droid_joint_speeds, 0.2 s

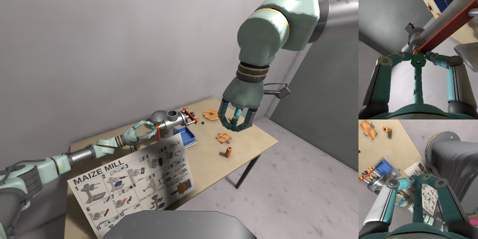R joints 138 34 -118 114 -81 93 73, 401 -152 1199, 0 0 -100, -83 56 0, 0, tips 0 -8 145, 6 2 144, -5 2 145. L joints 54 46 -82 75 7 42 21, 618 149 970, 51 -86 1, 22 12 -97, 31, tips 0 26 146, 20 -12 146, -19 -11 145. Torso joints 425. Base. Camera 110 2 1469, 76 1 -65, 1 -100 0

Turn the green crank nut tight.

[0.00, 0.00, 0.00, 0.00, 0.00, 0.00, 0.00, 1.00, 0.000, -0.064, 0.029, 0.074, 0.044, 0.049, -0.074, 0.044, 0.049, 0.04, -0.01, -0.05, -0.05, -0.04, 0.07, 0.04, 0.77, 0.000, 0.000, 0.000, 0.000, 0.000, 0.000, 0.000, 0.000, 0.000, 0.000, 0.000, 0.000, 0.00]
